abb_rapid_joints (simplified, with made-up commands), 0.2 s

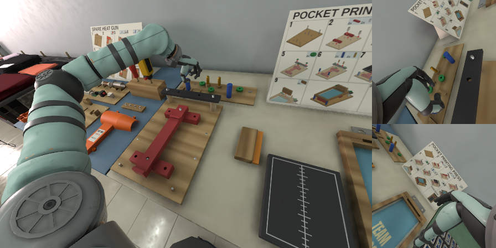R joints 108 91 -62 106 124 -89 51, 541 -272 1084, 0 0 -100, 94 34 0, 81, tips 13 -10 103, 18 89 104, 3 90 105. L joints 84 89 -60 90 118 -67 18, 611 368 953, -1 0 -100, -92 39 1, 10, tips 14 -23 90, 14 -55 91, 5 -36 62. Torso joints 143. Base. Head 36 35. Camera 202 53 1251, 49 49 -72, 57 -81 -16
T_ROB_R: MoveAbsJ [107.7,90.9,-61.7,106.0,124.3,-88.8,51.0], v10, fine, tool0;
T_ROB_R: g_MoveTo 80.6;
T_ROB_R: Set_thumb [12.7,-10.5,103.3];
T_ROB_R: Set_index [17.8,89.1,104.2];
T_ROB_R: Set_middle [3.4,89.7,105.2];
T_ROB_L: MoveAbsJ [84.4,88.6,-60.4,89.8,117.7,-67.4,18.4], v10, fine, tool0;
T_ROB_L: g_MoveTo 10.0;
T_ROB_L: Set_thumb [14.3,-23.4,90.5];
T_ROB_L: Set_index [14.4,-55.4,91.3];
T_ROB_L: Set_middle [5.4,-36.5,61.6];
Set_torso [143.4];
Set_base [0.0,0.0,0.0];
Set_head [36.2,34.6];

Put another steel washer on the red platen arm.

T_ROB_R: MoveAbsJ [107.7,91.0,-61.6,106.1,124.3,-88.8,50.9], v10, fine, tool0;
T_ROB_R: Set_thumb [12.6,-10.3,103.3];
T_ROB_R: Set_index [17.8,89.0,104.3];
T_ROB_R: Set_middle [3.4,89.6,105.3];
T_ROB_L: MoveAbsJ [89.4,80.6,-63.1,88.5,107.2,-69.1,34.5], v300, fine, tool0;
T_ROB_L: Set_thumb [14.0,-23.2,90.5];
T_ROB_L: Set_index [14.3,-55.4,91.3];
Set_base [-0.1,0.0,0.0];
